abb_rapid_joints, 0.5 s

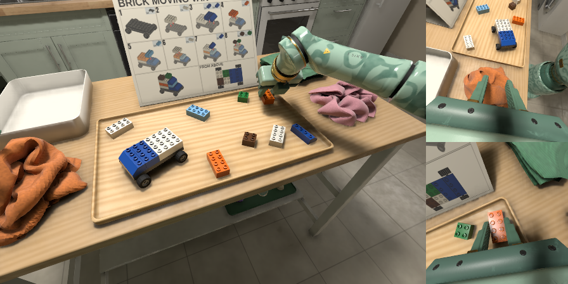R joints 98 56 -80 86 -141 81 23, 698 -395 30, 53 -12 -84, -22 -98 0, 30. L joints 104 56 -69 90 -93 104 -86, 567 233 150, 0 -62 -79, -100 1 -1, 37. Torso joints 168. Base. Head -21 45. Camera 224 -29 381, 66 -25 -71, -35 -94 0
T_ROB_R: MoveAbsJ [97.9,56.0,-79.6,85.7,-141.4,80.7,22.8], vmax, fine, tool0;
T_ROB_R: g_MoveTo 30.5;
T_ROB_L: MoveAbsJ [104.1,56.3,-68.9,90.2,-93.3,103.9,-86.1], vmax, fine, tool0;
T_ROB_L: g_MoveTo 37.5;
Set_torso [168.1];
Set_base [0.0,0.0,0.0];
Set_head [-20.8,45.1];

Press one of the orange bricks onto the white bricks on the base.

T_ROB_R: MoveAbsJ [102.2,56.1,-79.6,91.3,-141.2,86.7,21.0], vmax, fine, tool0;
T_ROB_R: g_MoveTo 15.6;
Set_base [0.1,0.0,0.0];
Set_head [-20.8,45.3];
